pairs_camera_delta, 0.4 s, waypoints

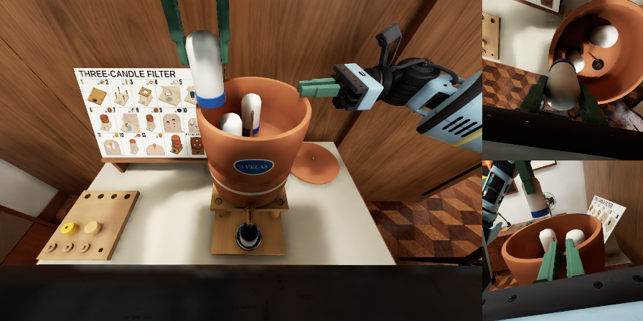R 136 -153 342, -100 5 3, -2 -78 63, 12. L -54 -156 233, 0 63 78, 100 -5 5, 47. Base. Head 0 51. Camera 556, 0 -63 -78

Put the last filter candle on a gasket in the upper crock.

R: position x=+0 y=+2 z=+3 rotation rx=-0.3 ry=+0.5 rz=-0.4 | L: position x=+76 y=-2 z=+15 rotation rx=-0.1 ry=-10.5 rz=-13.5 grip=-12
